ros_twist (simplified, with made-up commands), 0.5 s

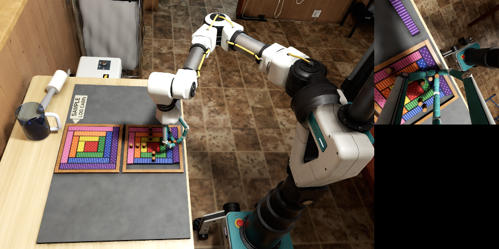R 428 -208 41, -22 1 -98, -51 85 12, 9, tips 0 -10 200, 9 5 200, -11 6 199. Base. Camera 530 456 953, -13 -63 -77, -99 7 11

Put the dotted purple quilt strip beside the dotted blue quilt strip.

twist: {linear: {x: -0.008, y: -0.001, z: -0.012}, angular: {x: 0.01, y: -0.39, z: 0.00}}
gripper: {position: 0.000}
thumb: {thumb_x: 0.000, thumb_y: 0.000, thumb_z: 0.000}
index: {index_x: 0.000, index_y: 0.000, index_z: 0.000}
middle: {middle_x: 0.000, middle_y: 0.000, middle_z: 0.000}
cmd_vel: {linear: {x: 0.000, y: 0.000}, angular: {z: 0.000}}
